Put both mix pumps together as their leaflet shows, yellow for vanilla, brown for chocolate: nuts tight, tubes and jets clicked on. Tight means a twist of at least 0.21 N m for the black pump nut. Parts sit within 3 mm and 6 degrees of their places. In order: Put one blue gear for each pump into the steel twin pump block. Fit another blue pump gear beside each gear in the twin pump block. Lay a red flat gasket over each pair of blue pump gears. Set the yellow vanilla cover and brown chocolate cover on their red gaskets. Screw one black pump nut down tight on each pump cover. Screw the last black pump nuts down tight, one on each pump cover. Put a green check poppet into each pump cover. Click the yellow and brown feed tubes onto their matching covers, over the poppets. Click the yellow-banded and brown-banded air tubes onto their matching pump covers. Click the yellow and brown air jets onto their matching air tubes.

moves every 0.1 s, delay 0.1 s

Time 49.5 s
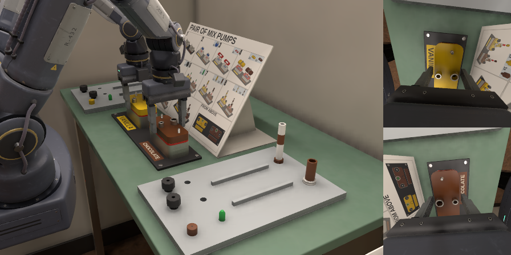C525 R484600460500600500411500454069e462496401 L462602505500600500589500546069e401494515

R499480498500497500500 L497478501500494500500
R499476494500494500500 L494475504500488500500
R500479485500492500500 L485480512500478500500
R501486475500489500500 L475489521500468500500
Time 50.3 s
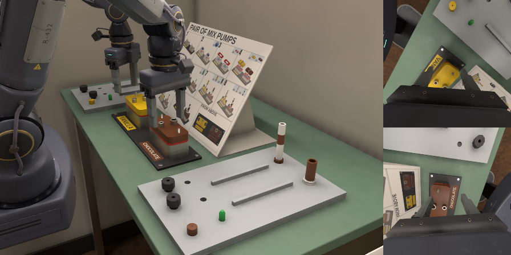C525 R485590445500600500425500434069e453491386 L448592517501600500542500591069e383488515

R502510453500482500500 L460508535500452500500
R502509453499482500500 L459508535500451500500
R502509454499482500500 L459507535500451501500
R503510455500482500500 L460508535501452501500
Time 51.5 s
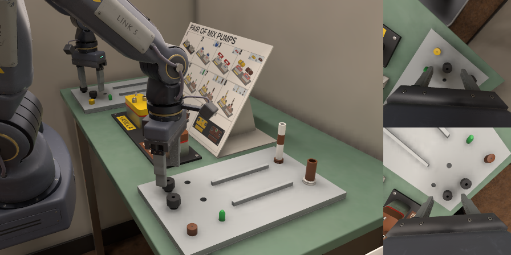C525 R487602408500600500470500405069e441490373 L415602548500600500412500548069e370488517

R499507499500500500473 L499506500500500500473
R498513499 L499512500
R498516499 L499515500
R499515500 L499514500
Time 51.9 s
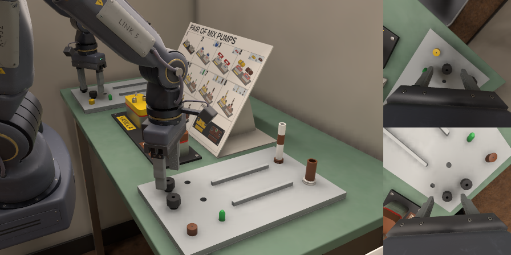C525 R487605407500600500470500405059e443490374 L415605548499600500412499548062e372488517

R499509500 L499509499
hold
hold
R499499499
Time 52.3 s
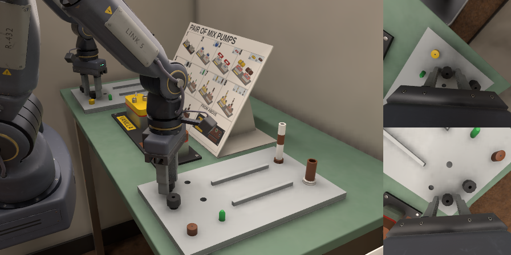C525 R487609408500600500470500405042e447492374 L415609548499600500412499548042e376489519

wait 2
R499500500500500500460 L499499500500500500460
R499499500500500500460 L499499500500500500460
R499499500500500500460 L499499500500500500460
L499500500500500500466
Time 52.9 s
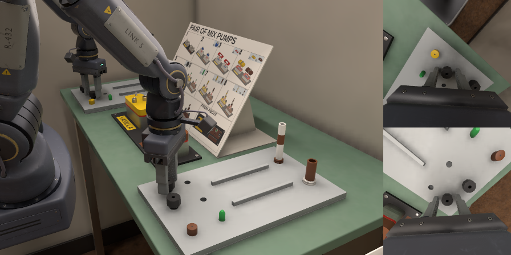C525 R487609408500600500470500405042e447491374 L415609548499600500412499548034e375489519

R500500499500500500460
hold
hold
hold
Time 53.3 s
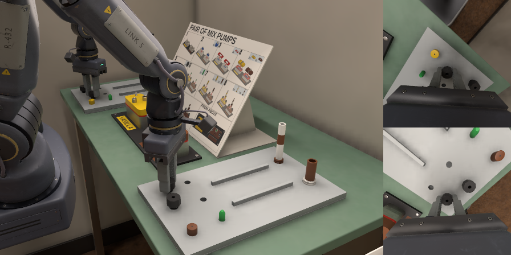C525 R487609407500600500470500405027e447492374 L415609548499600500412499548025e375489519

R499497500500499500500 L500497499
R499492500500498500500 L500493499500499500500
R498484505501494500500 L502487497500494500500
R497476513501488500500 L506481494500486499500
R496473525500482500500 L515478489500477500500
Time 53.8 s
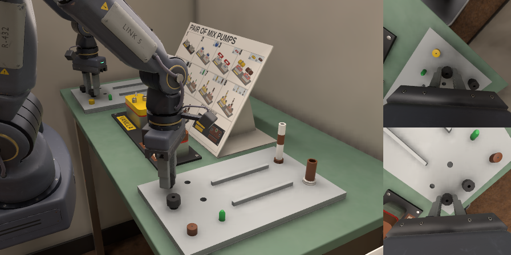C525 R487605408500600500473500404027e444491374 L415606547499600500411499545025e373488518

R495476538500477500500 L525479482500470500500
R494482547500474500500 L532482477500466500500
R493487550500474500500 L534485475500465500500
R492489551500474500500 L536486474500464500500
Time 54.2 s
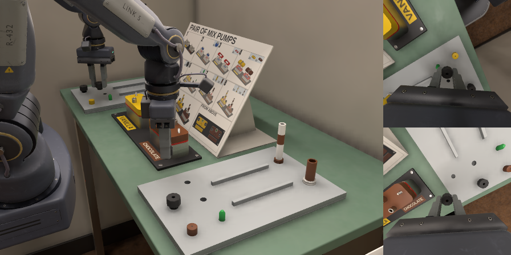C525 R485596423500600500505500400027e444490375 L425598540499600500400499507025e372487515

R493490551501474500500 L536487474500464499500
R493490551501475500500 L535487474500464499500
R492489551501475500500 L535487474500463499500e524499485
R492489551500474500500 L535488474500464500500
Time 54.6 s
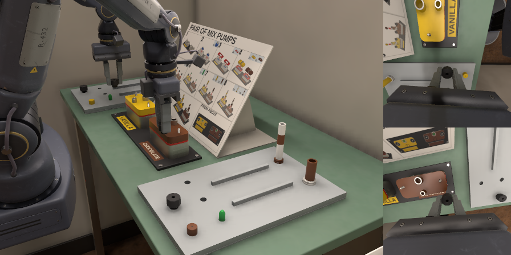C525 R483591445500600500541500409027e455493384 L440592529499600500410500456025e380487511

R493490550500475500500 L533489476500467500500
R494495545501477500500 L528494479500472499500
R494501535501482500500 L521501484500478499500
R495506524501487500500 L513507490500484499500
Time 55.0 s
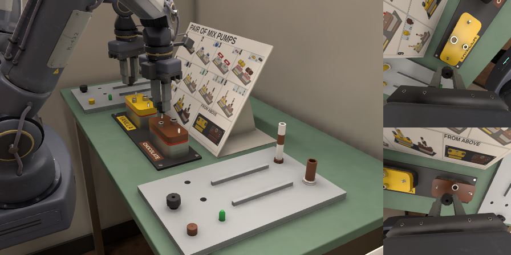C525 R481588466500600500571500430027e464497396 L454588519499600500441500420025e390487504

R498510511500492500500 L505509496500491499500
R499508503500496500500 L500507498499496500500
R499504500 L499503499
hold
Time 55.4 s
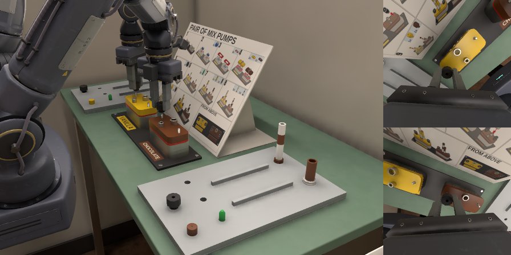C525 R480591472500600500580500440027e468501402 L458591517500600500455500411025e395488502

hold
hold
R499500499 L499500500
R499501498 L498501500
R499502498 L498502499
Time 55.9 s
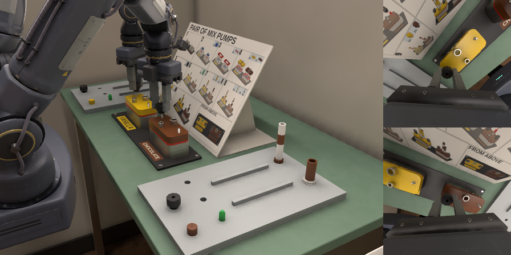C525 R480592472500600500580500440027e468501402 L458592517500600499455499411025e395488502

R499503499 L498503499501499499500
R499503499 L499503500
R499503499 L499503500500500500500
R499503499
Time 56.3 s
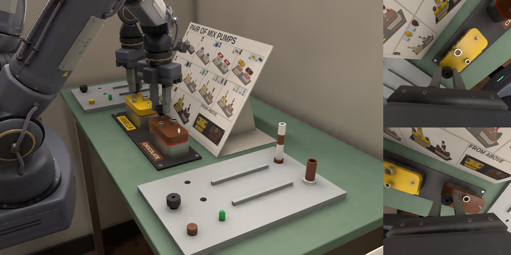C525 R480593472500600500580500440027e469501402 L457593517500600500455500411025e396488502

R499503500 L499502499
R499502500 L499502499
R499501499 L499502499
R499501499 L499502500
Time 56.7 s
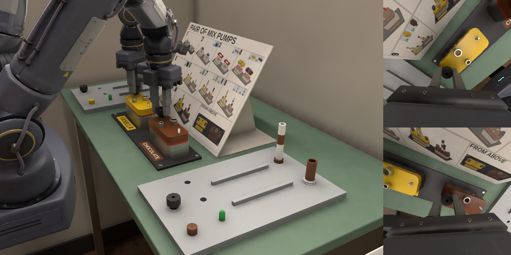C525 R480595472500600500580500440027e469501403 L457594517500600500455500411025e396488502

R499501499 L499502500
R499501499
hold
hold
R499501499500516500500 L499500499500517500500
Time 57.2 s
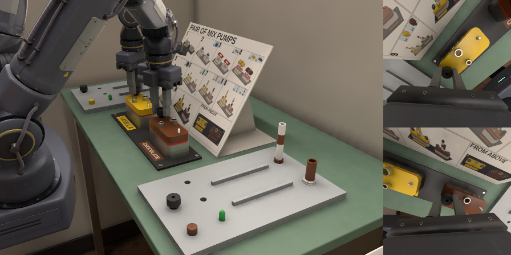C525 R480595472500600500580500440027e469501403 L457595517500600500455500411025e397488502

R499501499500534500500 L499500499500535500500
R499501499500547500500 L499500499500547500500
R499501499500554500500 L499500499500552500500
R499501499500556500500 L499500499500555500500
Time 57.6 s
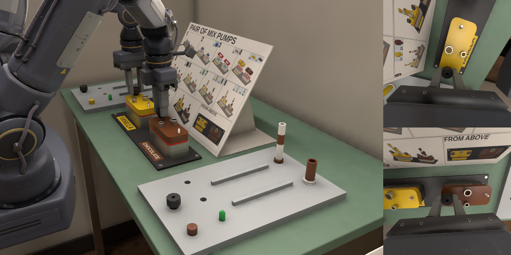C525 R480595472500600500540500408027e467500404 L457595517500600500416500445025e396489505

R499501499500557500500 L499500499500556500500
R499501499500557500500 L499500499500556500500
R499501499500557500500 L499500499500556500500
R499501499500557500500 L499500499500557500500
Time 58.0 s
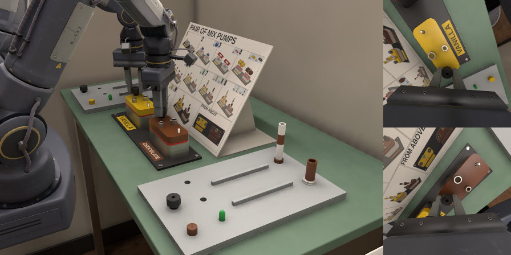C525 R480595472500600500460500408027e462497407 L457595517500600500403500525025e394490510

R499501499499556500500 L499500499500556500500
R499501499499557500500 L499500499499556500500
R499501499500557500500 L499500499499556500500
R499501498500557500500 L499500499500556500500
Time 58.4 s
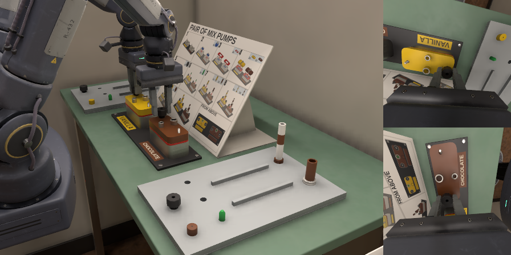C525 R480595473500600500405500468027e457494410 L457595517500600500453500588025e393491515

R499501498499557500500 L499500499500556500500
R499501498499557500500 L499500499499556500500
R499501498500557500500 L499500499500556500500
R499501498500557500500 L499500499500556500500
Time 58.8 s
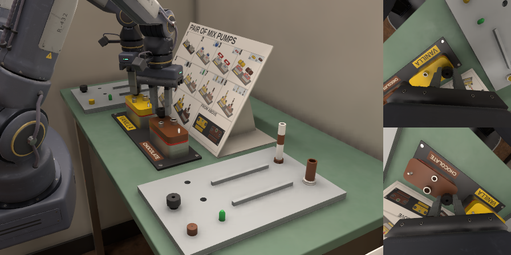C525 R480595473500600500412500548027e452492414 L457595517500600500533500594025e392492520

R499501498499556500500 L499500499499556500500
R499501498500557500500 L499500499499557500500
R499501498500557500500 L499500499499556500500
R499501498500557500500 L499500499499556500500
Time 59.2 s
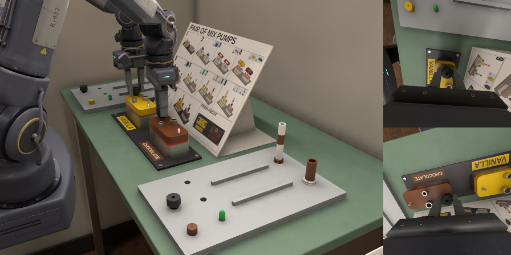C525 R480595472500600500476500597027e447491417 L457595517500600500592500539025e391494524

R499501498500556500500 L499500500499555500500
R498501498500557500500 L499500499500556500500
R498501498500556500500 L499500499500555500500
R498501499500551500500 L499500499500550500500
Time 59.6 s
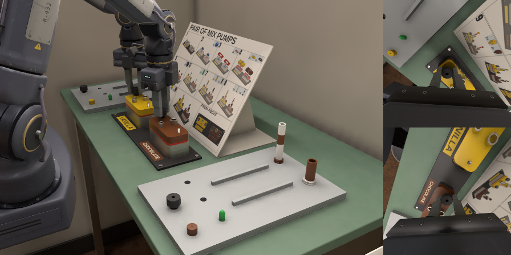C525 R480595472500600500555500583027e441490422 L457595517500600500591500459025e391496528

R498501499500542500500 L499500500500541500500
R499501499500526500500 L499500500500525500500
L499500500500510500500
hold
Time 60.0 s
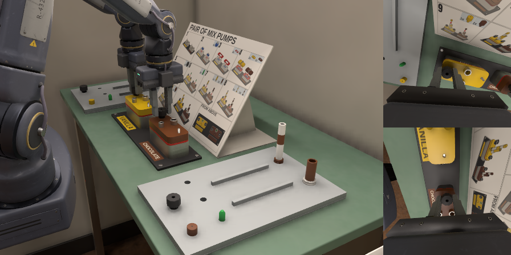C525 R480595472500600500588500547027e436490426 L457595517500600500561500421025e390498531

hold
R499499499
hold
hold
hold
R499499499500500500514 L499500500500499500514
R499499499500500500508 L499500500500499500510
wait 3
